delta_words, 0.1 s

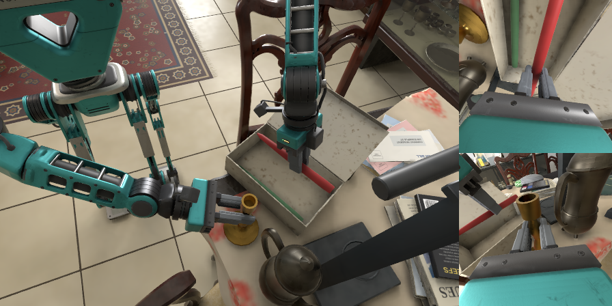R 71 552 201, 98 20 -5, -5 0 -100, 21. L 194 551 321, 21 95 -23, 69 2 73, 18. Camera 662, 5 85 53, 100 -6 0

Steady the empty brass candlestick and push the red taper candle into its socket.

R right 0 tipaway 0 close 21 L left 8 up 19 near 8 tipnear 6 ccw 8 tipleft 4 close 18
